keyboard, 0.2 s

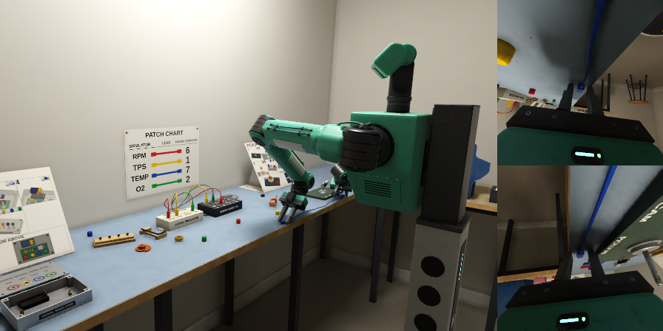R 523 488 1834, 29 71 64, -91 -2 42, 31. L 161 489 1396, -45 70 -55, 78 1 -63, 25. Base. Camera 504, 0 18 98, 100 -3 0

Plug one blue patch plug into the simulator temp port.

R> x31 L> x25
